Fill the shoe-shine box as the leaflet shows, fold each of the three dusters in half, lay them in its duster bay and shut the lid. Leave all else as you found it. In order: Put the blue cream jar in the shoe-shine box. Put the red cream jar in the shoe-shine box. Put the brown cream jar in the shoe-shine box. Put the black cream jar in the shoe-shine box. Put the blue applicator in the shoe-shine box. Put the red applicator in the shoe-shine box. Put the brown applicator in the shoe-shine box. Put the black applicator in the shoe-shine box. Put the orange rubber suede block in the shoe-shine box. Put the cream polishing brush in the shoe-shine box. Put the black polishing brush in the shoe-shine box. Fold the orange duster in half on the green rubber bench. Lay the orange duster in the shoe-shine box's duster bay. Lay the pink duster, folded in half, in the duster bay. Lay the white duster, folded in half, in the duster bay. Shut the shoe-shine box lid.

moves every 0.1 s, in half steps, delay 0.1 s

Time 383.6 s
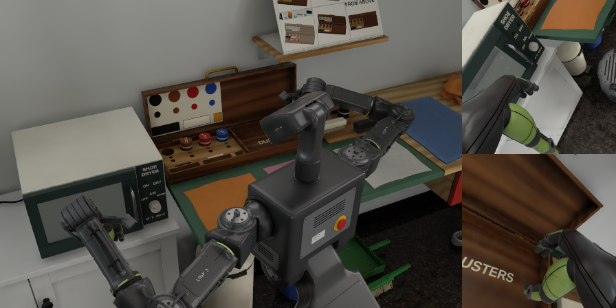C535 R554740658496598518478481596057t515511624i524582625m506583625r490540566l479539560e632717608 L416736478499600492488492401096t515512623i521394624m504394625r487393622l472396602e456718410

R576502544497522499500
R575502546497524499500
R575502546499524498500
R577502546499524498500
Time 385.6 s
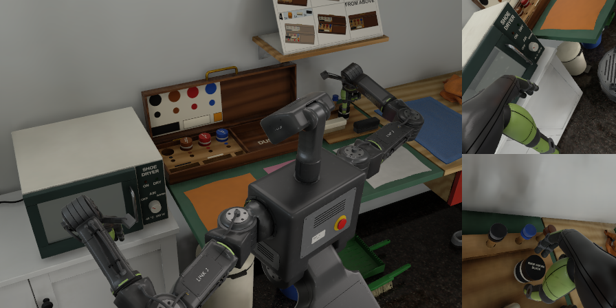C535 R609752691500600500531500595057t515511624i524582625m506583625r490540566l479539560e638720603 L416736478499600492488492401096t515512623i521394624m504394625r487393622l472396602e456718410

hold
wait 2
R496498501
R494500502
hold
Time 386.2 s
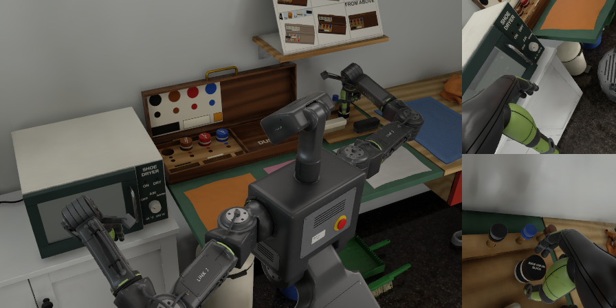C535 R608751691500600500531500595057t515511624i524582625m506583625r490540566l479539560e638720603 L416736478499600492488492401096t515512623i521394624m504394625r487393622l472396602e456718410

hold
Rt500501500i500499500m500499500
Rt500505500i500495500m500495500
hold
Rt500505500i500495500m500495500
Rt500504500i500495500m500496500
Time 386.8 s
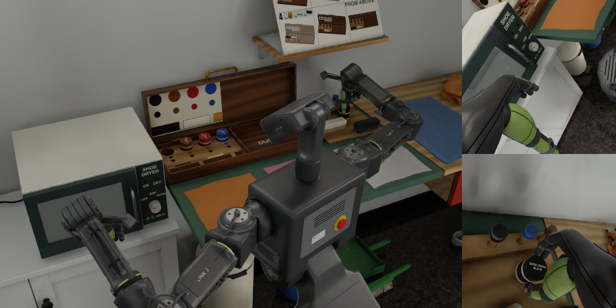C535 R608752691500600500531500595050t515514624i524578625m506579625r490540566l479539560e638720603 L416736478499600492488492401096t515512623i521394624m504394625r487393622l472396602e456718410

Rt500504500i500495500m500496500
Rt500504500i500495500m500496500
Rt500504500i500498500m500496500
Rt500499500i500501500m500496500
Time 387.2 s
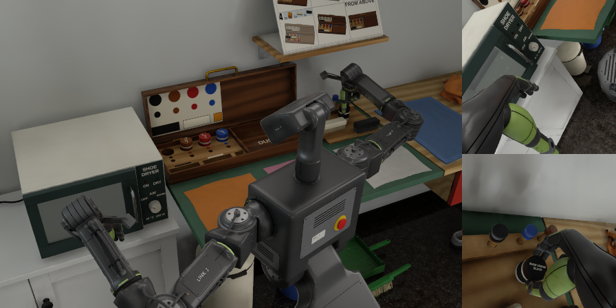C535 R608752691500600500531500595041t515518625i524573626m506574625r490540566l479539560e638720603 L416736478499600492488492401096t515512623i521394624m504394625r487393622l472396602e456718410

Rt500504499i500497499m500499499
Rt501514498i499492499m500495499r500501498l500500498
Rt501518496i499491498m500494498r500500497
Rt501517497r500500497l501500497
Ri499491498m500492498r500500497
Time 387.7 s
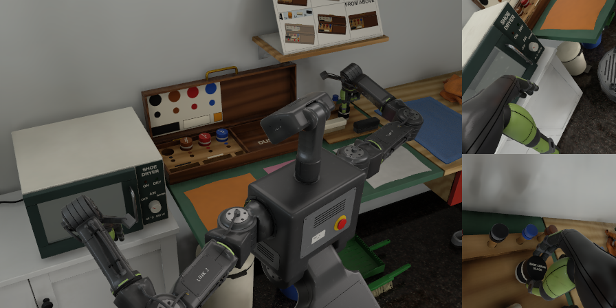C535 R608752691500600500531500595038t515520624i524572625m506573625r490540564l479539558e638720603 L416736478499600492488492401096t515512623i521394624m504394625r487393622l472396602e456718410

Rr500500497l501500498
Rr500500497l500500498
Rr500500497l500500498
hold
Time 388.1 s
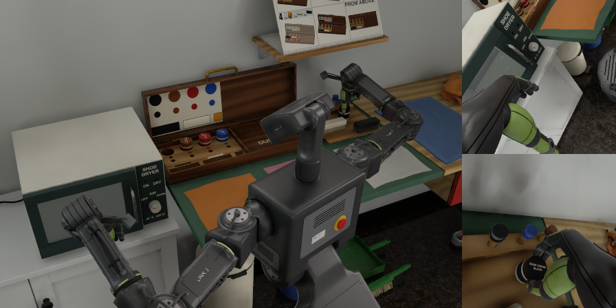C535 R608752691500600500531500595038t515520624i524572625m506572625r491540560l479540555e638720603 L416736478499600492488492401096t515512623i521394624m504394625r487393622l472396602e456718410

R498492501t501517497m500493498r500501497l500501498
R497482499504500499500
R499466496507500497500
R500454494513498495500r499501499l500501498
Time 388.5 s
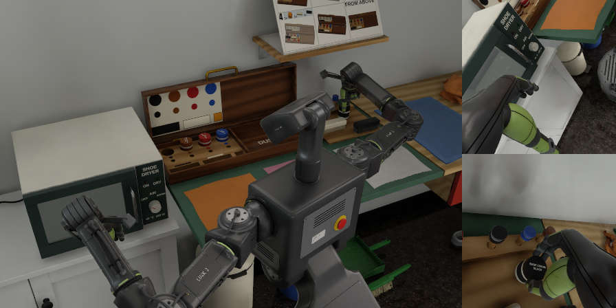C535 R608749691500600502531498595037t515520625i524572625m506572625r491541557l479540553e638720603 L416736478499600492488491401096t515512623i521394624m504394625r487393622l472396602e456718410

R494448489519494493500t502518496i499490498m500492498r499501499
R487446483523490493500t502520495i498489498m500491497
R472458476519486495500t502523494i498488498m500490497r500501499
R449474468512480498500m500489497r500502499
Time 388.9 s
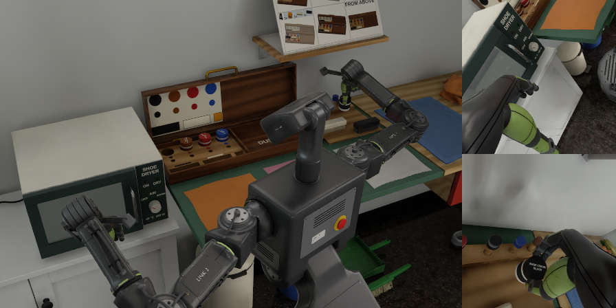C535 R607739688504599516526483595037t515520624i524572625m506572625r490542556l478541551e641719600 L416736478499600492488491401096t515512623i521394624m504394625r487393622l472396602e456718410

R431488464506478498500t502523494i498487497
R421494461502476499500
R418498458498474501500
R415498457498474501500
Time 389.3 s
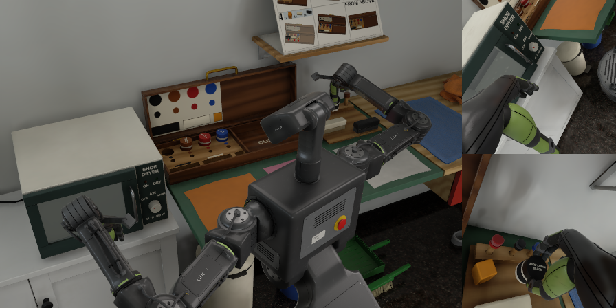C535 R590736679502598521507479598037t515521624i524572626m506572625r490543556l478541551e642719598 L416736478499600492488492401096t515512623i521394624m504394625r487393622l472396602e456718410

R415498457500476500500
R416498459498476501500
R418498458498474501500
R418498458498474501500
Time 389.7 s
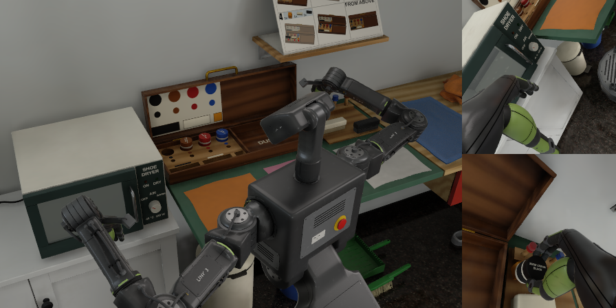C535 R572736670498598521489479597037t515521624i524572626m506572625r490543556l478541551e639719601 L416736478499600492488492401096t515512623i521394624m504394625r487393622l472396602e456718410

R418500458500476500500
R418498458500476500500
R417498461498476501500
R414498466498476501500e462492529
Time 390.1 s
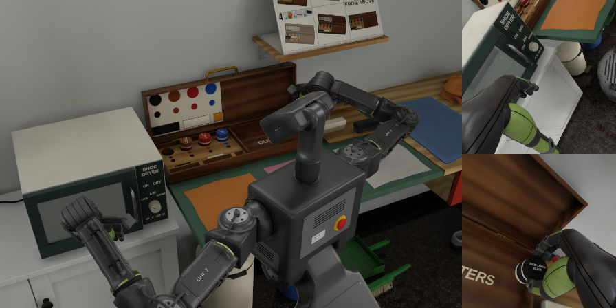C535 R555736661495598520472480594037t515521624i524572626m506572625r490543556l478541551e633719607 L416736478499600492488492401096t515512623i521394624m504394625r487393622l472396602e456718410

R413500469498478501500e457490533
R412498471498478501500e449488534
R412500471498478501500
R412498471500478500500
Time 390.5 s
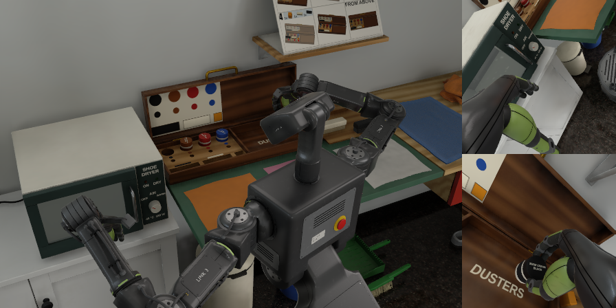C535 R538736655492598518458481589037t515521624i524572626m506572625r490543556l478541551e626717613 L416736478499600492488492401096t515512623i521394624m504394625r487393622l472396602e456718410

R413498473500480500500
R413500473497480499500
R413500473497480499500
R414498471498478501500
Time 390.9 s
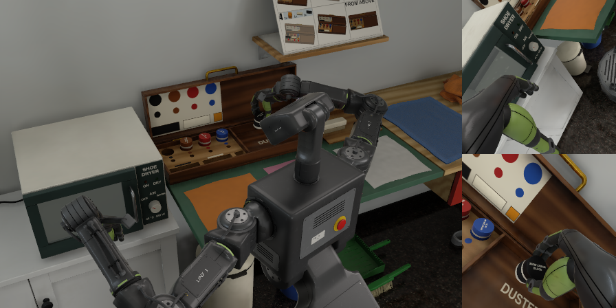C535 R519736649490598515445482582037t515521624i524572626m506572625r490543556l478541551e613716620 L416736478499600492488492401096t515512623i521394624m504394625r487393622l472396602e455719411

R414498471498478501500
R415498472500480500500
R413500473499480498500
R413500473497480499500
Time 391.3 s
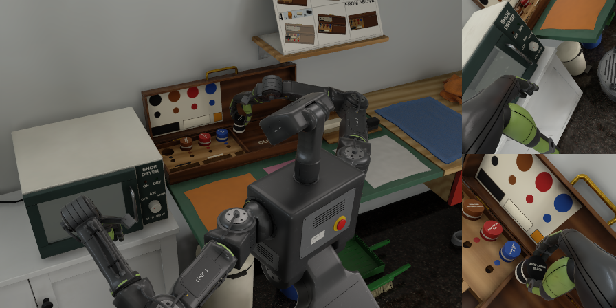C535 R500736643489599513433483572037t515521624i524572626m506572625r490543556l478541551e598715625 L415736478499600492488492401096t515512623i521394624m504394625r487393622l472396602e455719411

R413500473497480497500
R414500475496482495500
R412500476496482495500
R412500476496482495500
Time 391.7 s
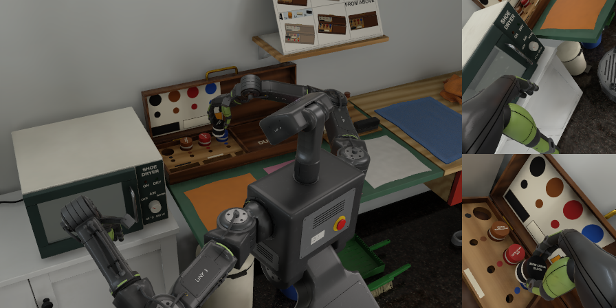C535 R478737636491599508421489561037t515521624i524572626m506572625r490543556l478541551e575713626 L415736478499600492488492401096t515512623i521394624m504394625r487393622l472396602e455719411

R414498477496482495500
R414498477496482495500
R414498475498482494500
R413500473498482494500
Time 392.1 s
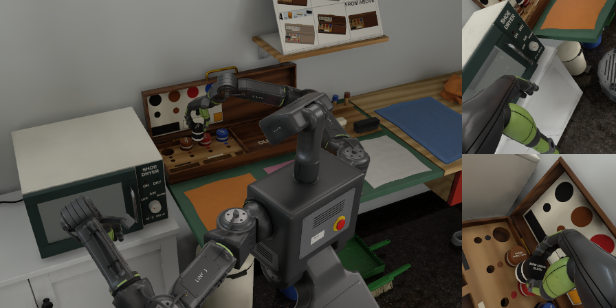C535 R461737632495600504414494551037t515521624i524572626m506572625r490543556l478541551e561712624 L415736478499600492488491401096t515512623i521394624m504394625r487393622l472396602e455719411

R414500475496482495500
R416500476497482497500
R428502480497484497500
R445510485499488498500
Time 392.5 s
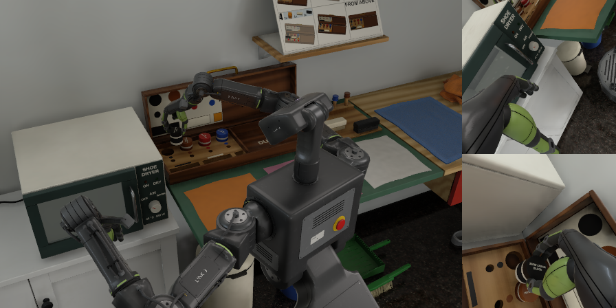C535 R442738626499600500408499539037t515521624i524572626m506572625r490543556l478541551e541710615 L415737478499600492488491401096t515512623i521394624m504394625r487393622l472396602e455719411

R467520491500494500500
R487528499500498500500
R499526503
R500518500
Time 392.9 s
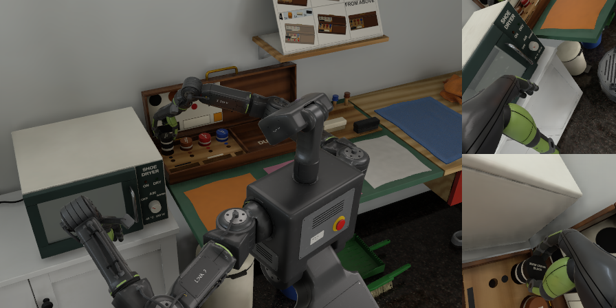C535 R436743625500600500406501535037t515521624i524572626m506572625r490543556l478541551e532712609 L415737478499600492488492401096t515512623i521394624m504394625r487393622l472396602e455719411

R500510500
R502502499
hold
hold
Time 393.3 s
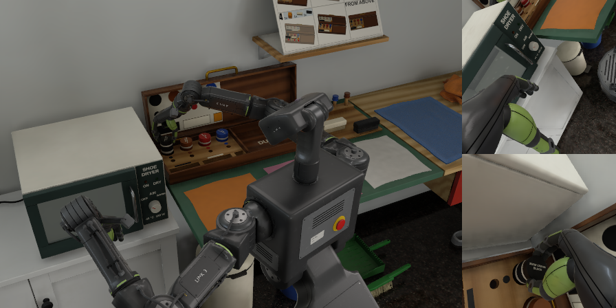C535 R435745625500600500406500535037t515521624i524572626m506572625r490543556l478541551e532713609 L415737478499600492488492401096t515512623i521394624m504394625r487393622l472396602e455719411

hold
hold
hold
R506496500
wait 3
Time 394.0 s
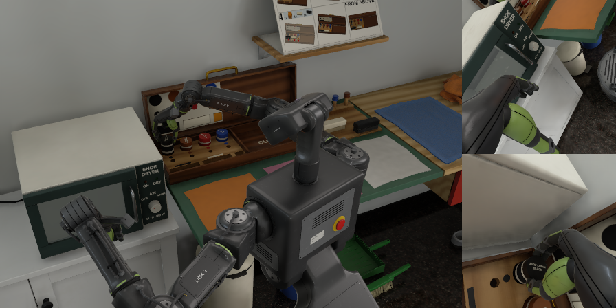C535 R436745625500600500406500535037t515521624i524572626m506572625r490543556l478541551e533713610 L415736478499600492488492401096t515512623i521394624m504394625r487393622l472396602e455719411

hold
R502500499
R500504500
R500506500
R503506501
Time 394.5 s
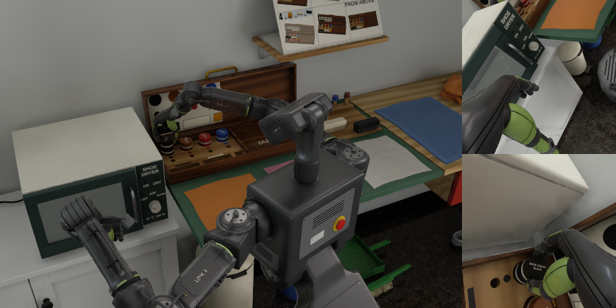C535 R436746625500600500406500535037t515521624i524572626m506572625r490543556l478541551e533714610 L415736478499600492488492401096t515512623i521394624m504394625r487393622l472396602e455719411

R504506500
R504508500
R502508499
R502508499
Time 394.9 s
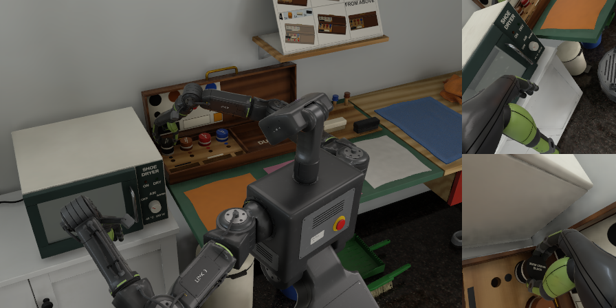C535 R436748625500600500406500535037t515521624i524572626m506572625r490543556l478541551e533715610 L415736478499600492488492401096t515512623i521394624m504394625r487393622l472396602e455719411

R502506499
R502506499
R502506499
R504508499
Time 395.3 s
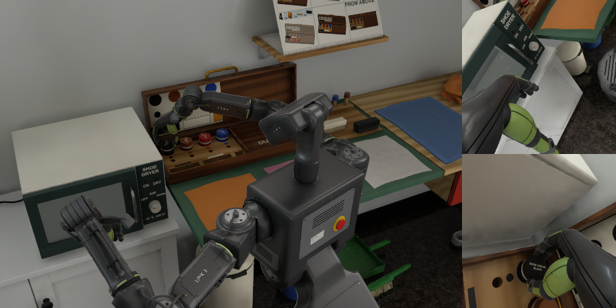C535 R436750625500600500406500535037t515521624i524572626m506572625r490543556l478541551e533716610 L415736478499600492488492401096t515512623i521394624m504394625r487393622l472396602e455719411

hold
hold
hold
Rt501513498i499493499m500494498
Rt500501500i500499500m500499500
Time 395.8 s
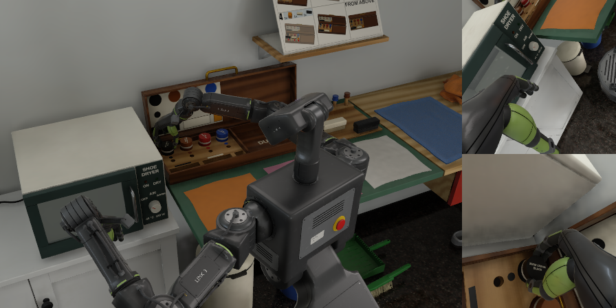C535 R436751625500600500406500535037t515521624i524572626m506572625r490543556l478541551e534716611 L415736478499600492488492401096t515512623i521394624m504394625r487393622l472396602e455719411

Rt500498500i500502500m500502500
Rt500497500i500504500m500504500
Rt500496500i500506500m500506500r500499502l500499501
Rr500498504l500499503
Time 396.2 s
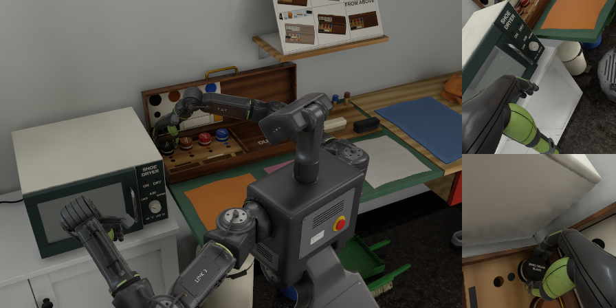C535 R436751624500600500406500535043t515517625i524575626m506575625r490543556l478541551e534716611 L415736478499600492488492401096t515512623i521394624m504394625r487393622l472396602e455719411

Ri500502500m501505500r500496505l500499503
Rm501505500r500499506l501499506
Rr500500504
R500496500t500501500r500501503l500500503
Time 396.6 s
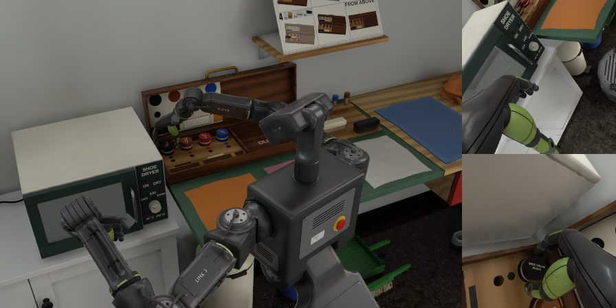C535 R436751625500600500406500535049t515515625i524579626m506578625r490540562l479540556e534716611 L415736478499600492488492401096t515512623i521394624m504394625r487393622l472396602e455719411

Rr500500502l500500502
Rm500504500r500500502
R499494498
hold
Rr500499501l500500501
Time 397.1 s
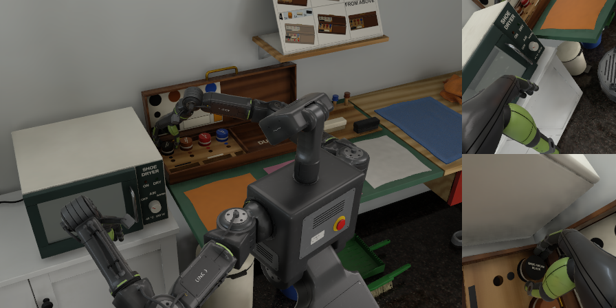C535 R436751625500600500406500535048t515515625i524578626m506579625r490541565l479539559e534716611 L415736478499600492488492401096t515512623i521394624m504394625r487393622l472396602e455719411

hold
Rm501504500
R500492500
R500482500
R504472499501500502500
R513466499501502504500
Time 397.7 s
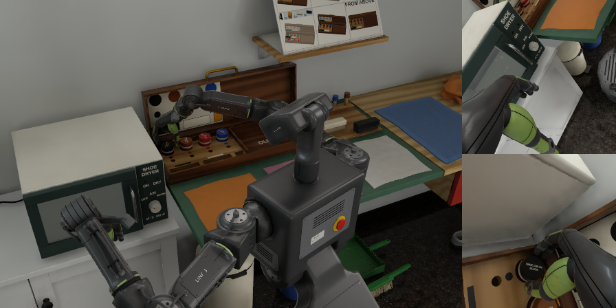C535 R436748625499600500407500536049t515515625i524578626m506580625r490540566l478539560e534715611 L415736478499600492488492401096t515512623i521394624m504394625r487393622l472396602e455719411

R533466507504508505500
R561476515504514505500m500498500
R583486522502518506500m500496500
R593492525503520507500
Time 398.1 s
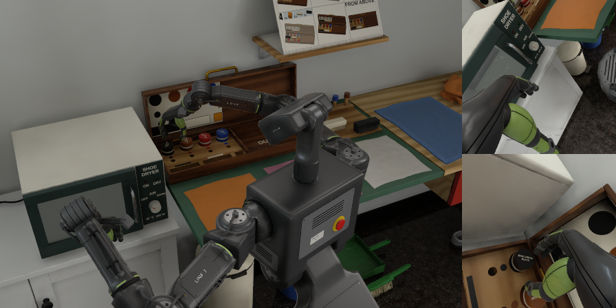C535 R445743627496600502410495542050t515516625i524578626m507581625r490540566l478539560e541713615 L415737478499600492488492401096t515512623i521394624m504394625r487393622l472396602e455719410

R595494524505522507500
R596494521505524507500
R596492521505524507500
R595492524505522507500
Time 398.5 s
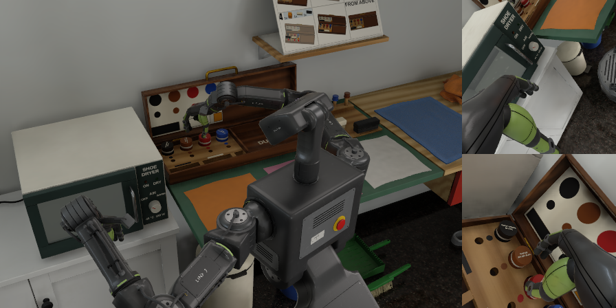C535 R465742632491599507419488557048t515516625i524578626m507578625r490540566l478539560e561713624 L415736478499600492488492401096t515512623i521394624m504394625r487393622l472396602e455719411

R595494524504522505500
R595494524502522506500
R594494527502522506500
R592496529503522503500
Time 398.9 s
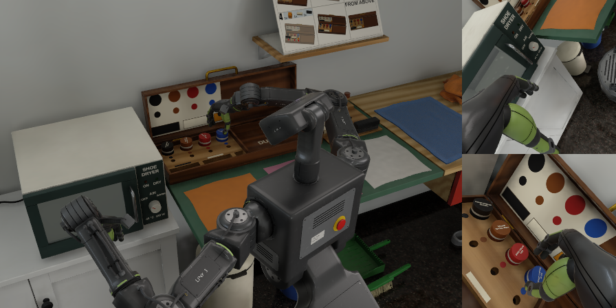C535 R485740637487598512430482569048t515516625i524578626m507578625r490540566l478539560e580714626 L415736478499600492488492401096t515512623i521394624m504394625r487393622l472396602e455719411

R591498532503522501500
R592498534500522500500
R591500536500522500500
R591500536502520499500
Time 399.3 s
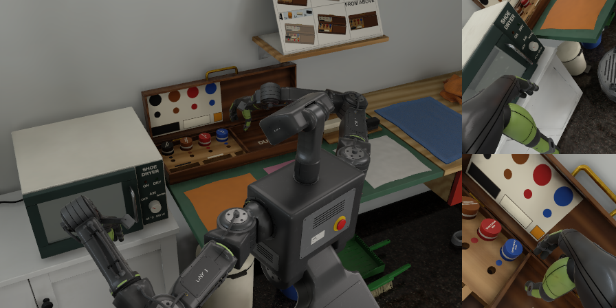C535 R505740644488598516443480580048t515516625i524578626m507578625r490540566l478539560e597715625 L415736478499600492488492401096t515512623i521394624m504394625r487393622l472396602e455719411

R591500536502520499500
R591498536500522500500
R589498537500522500500
R589500537502522499500
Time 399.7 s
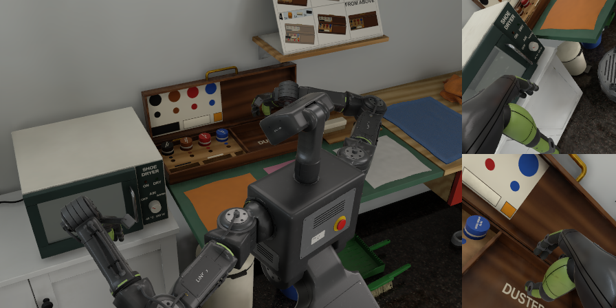C535 R526740652491598519458479588048t515516625i524578626m507578625r490540566l478539560e616717619 L416736478499600492488492401096t515512623i521394624m504394625r487393622l472396602e455719410

R591500536502522499500
R590500534500522500500
R589500537500520500500
R585500543502520499500
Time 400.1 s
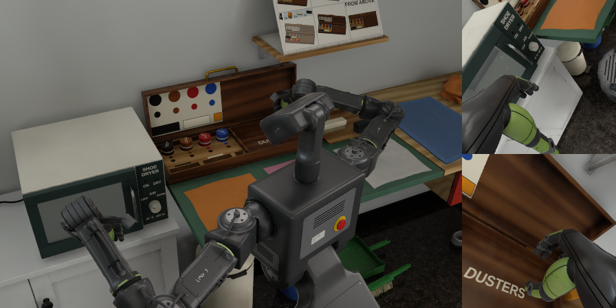C535 R543740659493598521471478593048t515516625i524578626m507578625r490540566l478539560e625718613 L416736478499600492488492401096t515512623i521394624m504394625r487393622l472396602e455719411

R582500548502520499500
R578500554500518500500
R575500561500518500500
R574500564502518499500
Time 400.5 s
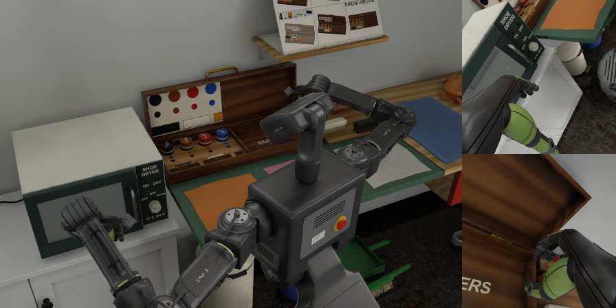C535 R561740669496598522484478596048t515516625i524578626m507578625r490540566l478539560e634719607 L416736478499600492488492401096t515512623i521394624m504394625r487393622l472396602e455719410

R573500562502518499500
R573500562502518499500
R573500562502518499500
R571498563502516499500
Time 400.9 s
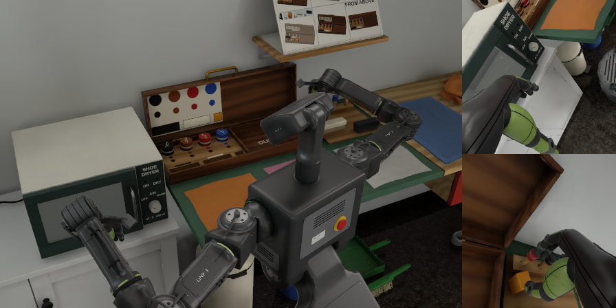C535 R579740684500597523499477597048t515516625i524578626m507578625r490540566l478539560e637720603 L416736478499600492488492401096t515512623i521394624m504394625r487393622l472396602e455719410

R573500562502518499500
R573500562502518499500
R568502560499516498500
R557502553497512499500e484494515
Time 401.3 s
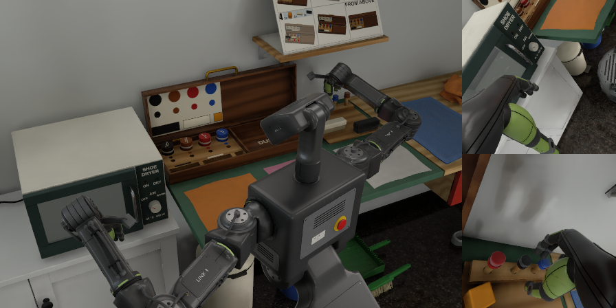C535 R595740697503597523511477597048t515516625i524578626m507578625r490540566l478539560e636720605 L416736478499600492488492401096t515512623i521394624m504394625r487393622l472396602e455719410

R540508545492510501500e479492519
R524512536486506503500e472494523
R510518526482502503500e469494525
R505518518479500501500 Le500504500
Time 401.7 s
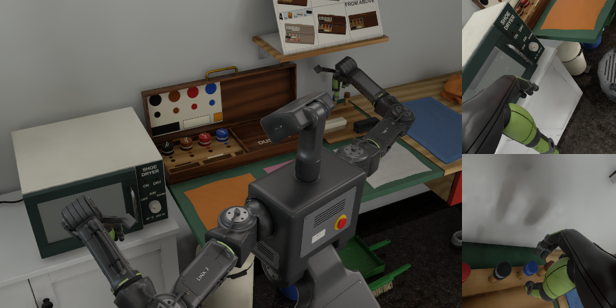C535 R601743705502599513515487598048t515516625i524578626m507578625r490540566l478539560e631719609 L416736478499600492488492401096t515512623i521394624m504394625r487393622l472396602e456717410

R502518510480498503500
R499514503484498502500
R498506501490500502500
hold
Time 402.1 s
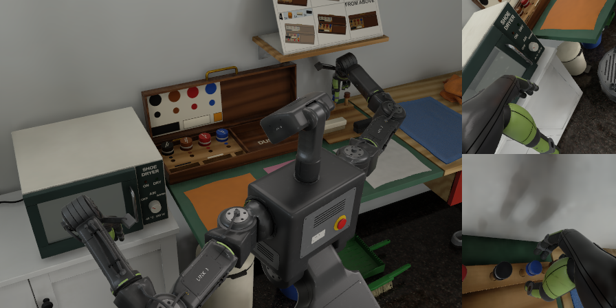C535 R601746706500600501514500599048t515516625i524578626m507578625r490540566l478539560e626719613 L416736478499600492488492401096t515512623i521394624m504394625r487393622l472396602e456718410

hold
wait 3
R498500501
R498502501
hold
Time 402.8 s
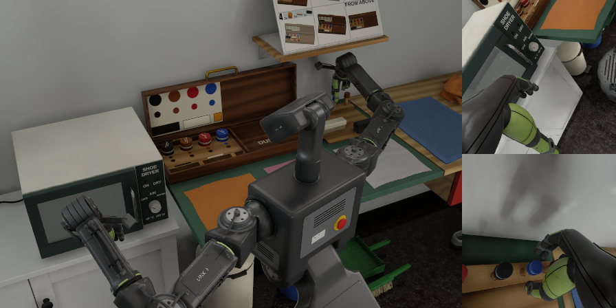C535 R601747706500600500515500599048t515516625i524578626m507578625r490540566l478539560e626719613 L416736478499600492488492401096t515512623i521394624m504394625r487393622l472396602e456718410

hold
R498498501
Rt500505500i500494500m500495500
hold
Rt500505500i500494500m500495500
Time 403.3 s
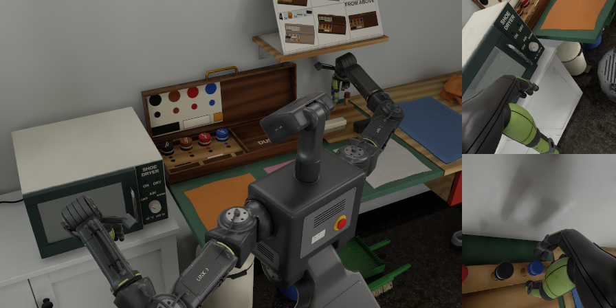C535 R601747706500600500515500599043t515518625i524575626m507576625r490540566l478539560e625719613 L416736478499600492488492401096t515512623i521394624m504394625r487393622l472396602e456718410

Rt500505500i500494500m500495500
Rt500505500i500494500m500495500
Rt500505500i500493500m500495500
Rt500506500i500493500m500495500
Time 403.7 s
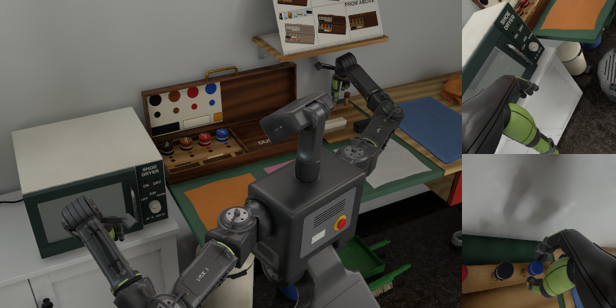C535 R601747706500600500515500599029t515524625i524567626m507569625r490540566l478539560e625719613 L416736478499600492488492401096t515512623i521394624m504394625r487393622l472396602e456718410

Rt500506500i500493500m500495500
Rt500506500i500493500m500495500
Rt500503500m500495500
Rt500500499i499499499m500494500
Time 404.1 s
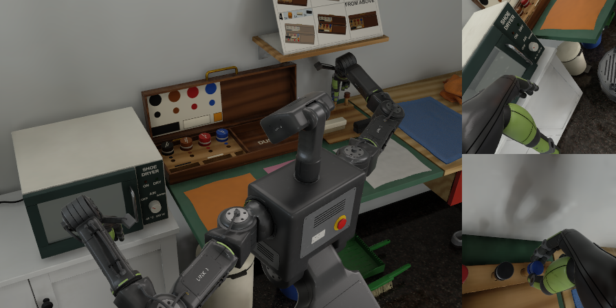C535 R601747706499600500515500599019t515528625i525561627m507563626r490540566l478539560e625719613 L416736478499600492488492401096t515512623i521394624m504394625r487393622l472396602e456718410

Rt500504499i499496499m500499500
Rt501511497i499494498m499498498r500500499l501500499
Rt501516496i499492498m499497498r500500497l501500497
hold
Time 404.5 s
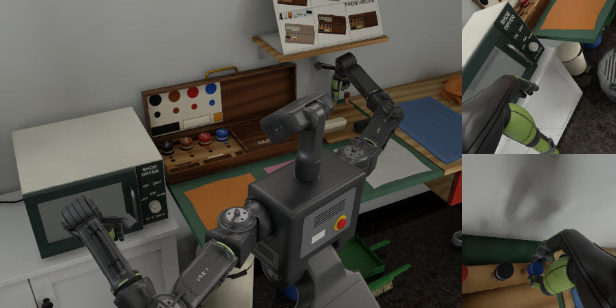C535 R601747706500600500515500599017t514529625i524560626m506562625r490540566l479539559e625719613 L416736478499600492488492401096t515512623i521394624m504394625r487393622l472396602e456718410

Rt502513497i498492498m500495498r500500497l501500497
Rr500500497l500500498
Rm500494498r500500497l500500498
Rt502513496r500500497l500500498
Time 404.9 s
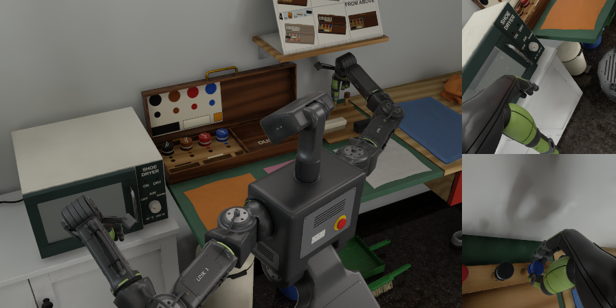C535 R601747706499600500515500599016t514530625i524560626m506562625r490540562l479540556e625719613 L416736478499600492488492401096t515512623i521394624m504394625r487393622l472396602e456718410

Rt502514496i499491497m500494497r500500497l500501498
R500496500l500501498
R499492498502500499500i498491497r500501498l500501498
R498486494508500499500t502515496r500501498l500501498
